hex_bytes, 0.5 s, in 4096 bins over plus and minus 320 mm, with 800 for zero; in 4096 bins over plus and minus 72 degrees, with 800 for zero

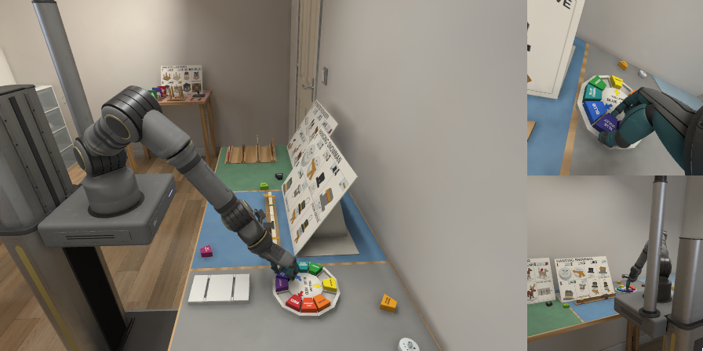R 44 580 535, 9 98 17, 86 1 -51, 21, tips 12 15 105, 12 59 106, 6 38 53. Base. Camera 1386, -1 47 88, 100 2 0

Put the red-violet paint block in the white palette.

8137D07668318037C88A77FF7D28008008408007FA7FE834800800800
